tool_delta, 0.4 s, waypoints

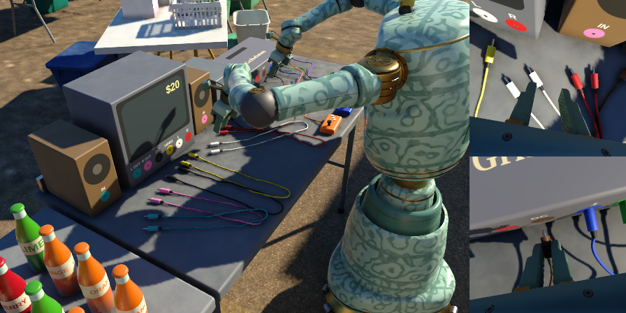R 125 756 1616, -32 93 21, 55 0 84, 12. L -79 730 1178, -31 93 21, 53 -2 85, 32. Base. Camera 804, -3 59 81, 100 4 0

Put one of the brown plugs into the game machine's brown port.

R519502509500500500489 L500500500 B500500500
